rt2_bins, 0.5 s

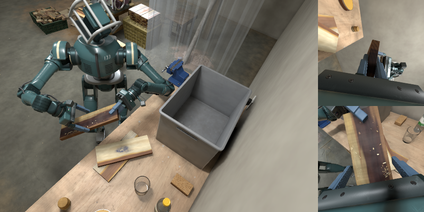R 537 -36 1127, 0 73 -69, 99 7 7, 110. L 529 93 1161, 65 -71 -26, -5 -38 92, 18. Camera 1075 150 1926, -59 18 -78, 15 98 12

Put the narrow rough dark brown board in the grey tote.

0 128 85 171 128 128 128 1 122 148 142 134 126 133 254
